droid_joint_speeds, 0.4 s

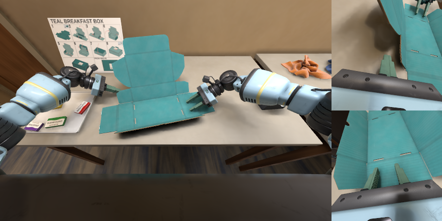R joints 108 38 -100 73 -39 60 -92, 556 -130 18, -17 75 -63, 97 23 0, 44. L joints 92 43 -67 56 -54 67 -83, 645 267 34, 17 -79 -59, -98 -21 1, 0. Torso joints 370. Base. Head 0 55. Camera 198 0 480, 57 0 -82, 0 -100 0

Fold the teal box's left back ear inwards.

[0.00, 0.00, 0.00, -0.01, 0.00, 0.00, -0.01, 0.60, -0.19, 0.32, 0.00, 0.70, -0.05, -0.32, 0.25, 1.00, 0.000, 0.000, 0.000, 0.000, 0.00, 0.00]
